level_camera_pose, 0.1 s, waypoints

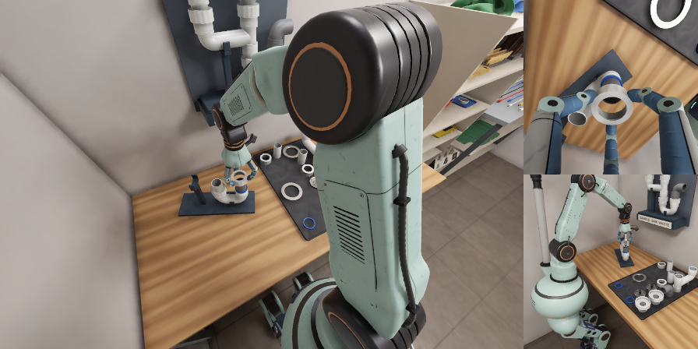R -82 519 415, 0 100 -1, 40 -1 -92, 51, tips 0 -31 146, 29 18 145, -30 18 146. Base. Camera 708, 0 78 63, 100 0 0
R479630354500600499540499408051t500500500i500500500m500500500 B500500500

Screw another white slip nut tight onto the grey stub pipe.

R480633354500600500539500408037t500534482i459476473m541473471 B499500500
